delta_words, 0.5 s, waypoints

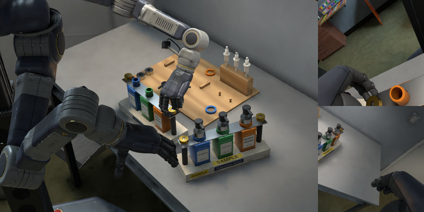R -90 776 762, 0 100 0, 92 0 38, 96, tips 15 -12 123, 21 106 124, 4 106 125, -13 107 122, -28 104 102. L -31 1018 1240, 0 100 0, 66 0 76, 26, tips 15 -26 124, 24 -67 126, 5 -66 126, -9 -40 60, -21 -39 55. Base. Camera 1160, -5 63 78, 100 7 0

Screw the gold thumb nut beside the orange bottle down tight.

R away 1 tipaway 0 L right 0 tipaway 0 open 8t501504500i500496499m501494499r500500504l500500503 B500500500
